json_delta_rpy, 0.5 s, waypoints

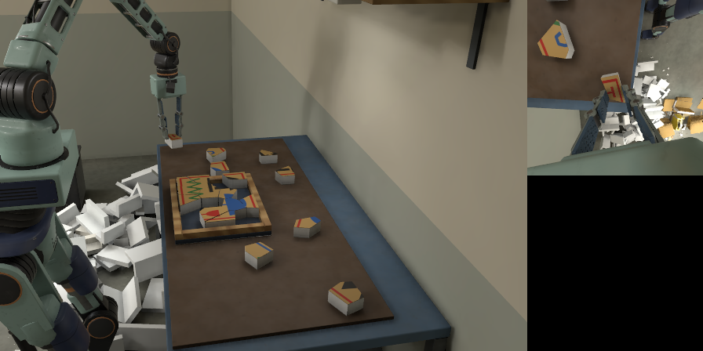R 349 419 81, 0 1 -100, -95 -32 -1, 32. Base. Camera 320 -1149 683, 18 88 -44, 98 -20 1

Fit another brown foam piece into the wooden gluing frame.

{"arm": {"position": {"x": 4.5, "y": -95.4, "z": 40.5}, "rotation": {"roll": -0.2, "pitch": 0.1, "yaw": -3.5}, "grip": 0.20}}
